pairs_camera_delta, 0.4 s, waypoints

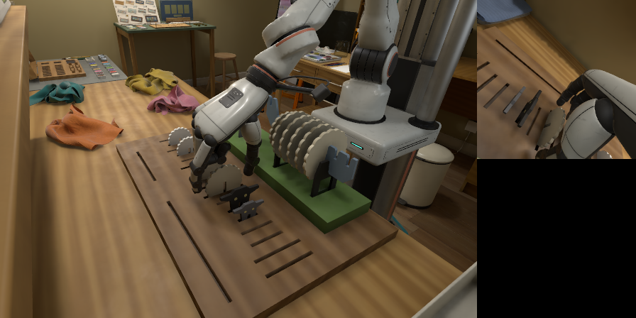R -30 36 600, -8 80 59, -85 25 -46, 67, tips 21 6 177, 21 127 178, 9 62 105, -14 58 93, -30 56 85. Camera 405, 3 -85 -52

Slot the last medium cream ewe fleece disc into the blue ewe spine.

position x=+0 y=+0 z=+0 rotation rx=-0.1 ry=+0.1 rz=-0.1 grip=-30 thumb thumb_x=+0 thumb_y=+8 thumb_z=+0 index index_x=+0 index_y=-10 index_z=+0 middle middle_x=+0 middle_y=+0 middle_z=+0 ring ring_x=+0 ring_y=+0 ring_z=-1 little little_x=+1 little_y=+0 little_z=+0
